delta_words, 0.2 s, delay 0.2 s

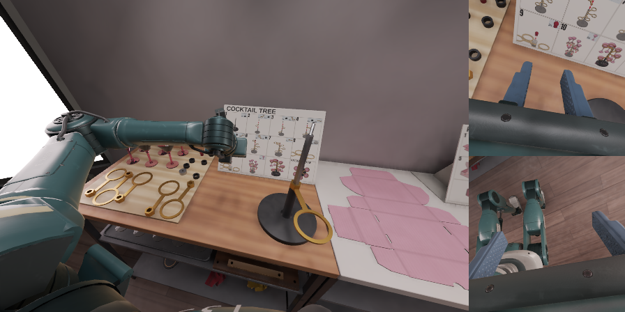R 305 190 -26, 0 100 0, 90 0 -43, 110. L -11 291 441, 11 69 72, 99 -1 -14, 38. Base. Head 25 34. Camera 496, 0 56 83, 100 0 0

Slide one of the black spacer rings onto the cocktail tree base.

R right 0 L left 75 down 22 away 63 ccw 8 B500500500
